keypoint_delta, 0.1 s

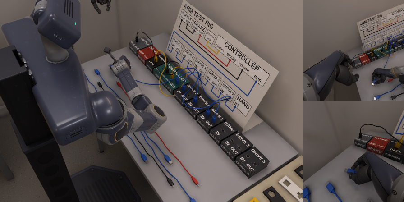R -188 1085 1211, -55 74 38, 58 2 82, 2, tips 15 35 124, 16 59 125, 7 45 63, -10 43 56, -22 42 51. L -221 805 1294, 18 94 -30, -84 0 -54, 15, tips 15 -26 124, 15 -68 126, 7 -44 74, -10 -40 66, -21 -39 59. Base. Camera 1117, 0 74 67, 100 0 0

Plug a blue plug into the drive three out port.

R503458494509505499503504493t504527488i506473486m500500500r500501500l500500500 L500500500504500502497500497t500500500i500500500m500500500r500500500l499500499 B500500500
